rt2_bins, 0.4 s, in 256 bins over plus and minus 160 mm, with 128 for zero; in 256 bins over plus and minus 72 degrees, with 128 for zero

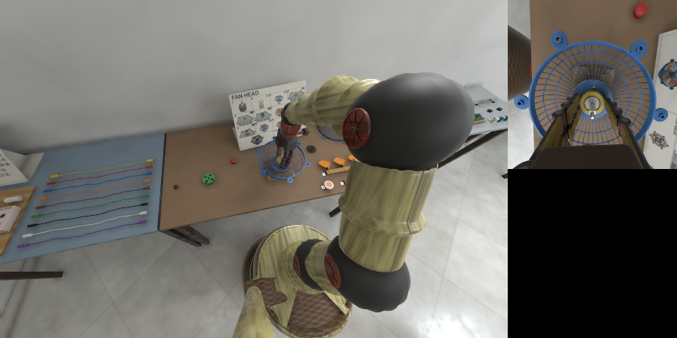R 484 -23 107, 0 0 -100, 98 20 1, 50. Base. Camera 43 181 789, 51 -8 -86, -15 -99 0

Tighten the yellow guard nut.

0 128 128 128 128 128 46 176 128 128 128
